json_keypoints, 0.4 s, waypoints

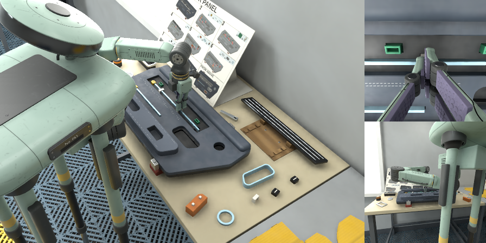R 586 -25 888, 0 0 -100, -33 -95 0, 0. Base. Camera -319 -746 1903, 57 45 -69, 62 -79 0
{"arm": {"points": [586.1, -25.1, 1007.7, 589.1, -15.7, 887.7, 582.5, -34.6, 887.7]}, "base": [0.0, 0.0, 0.000]}

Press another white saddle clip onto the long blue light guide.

{"arm": {"points": [585.8, -26.0, 1019.4, 588.6, -16.5, 899.4, 581.9, -35.7, 899.5]}, "base": [0.0, 0.1, 0.000]}
